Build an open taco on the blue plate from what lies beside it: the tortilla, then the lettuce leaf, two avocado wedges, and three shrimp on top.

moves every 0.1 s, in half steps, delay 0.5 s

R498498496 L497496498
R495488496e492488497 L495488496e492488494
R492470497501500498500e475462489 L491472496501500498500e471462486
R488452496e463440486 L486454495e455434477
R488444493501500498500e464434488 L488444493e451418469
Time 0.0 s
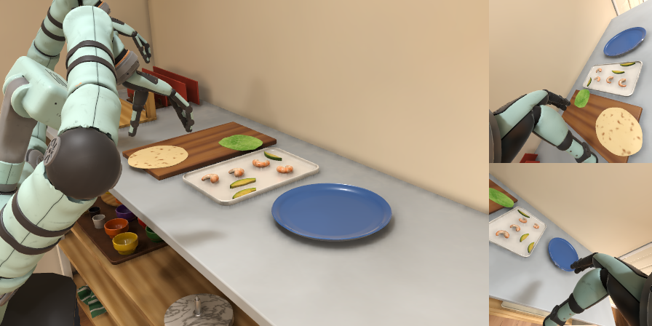C523 R457582476500600500597500524081t513490603i518589604m503590605e444567402 L421572582500600500403500476081t513510603i518411604m503410605e353583596

R496446495e470438493 L494444495e456412462
R504456498e478446496 L503454500e465420470
R507464500e484450495 L509464502e472428474
R510474500e488456496 L510476500e477436481
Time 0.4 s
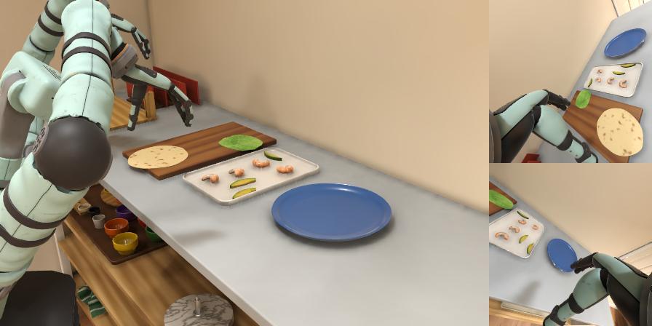C523 R457577476501600500597500524081t513490603i518589604m503590605e441563401 L420568582501600500403501476081t513510603i518411604m503410605e350579594

R507488500500500500500e495472496 L507490500500500500500e484454488
R503500500e501492498 L506500499e495480494
R501502498
hold
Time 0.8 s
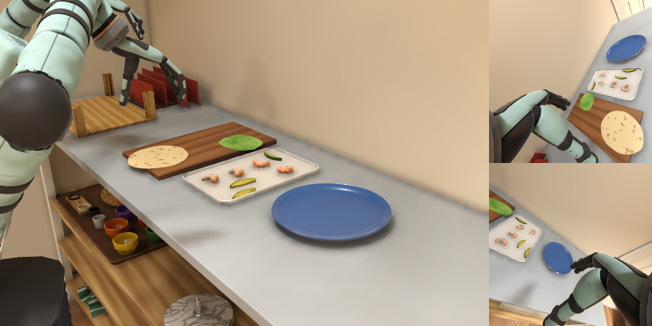C523 R455566476501600500597499524081t513490603i518589604m503590605e433548399 L419557581501600500403501476081t513510603i518411604m503410605e340561586

R498494496500500500500
hold
L492494497500500500500 B502503506
B505509519
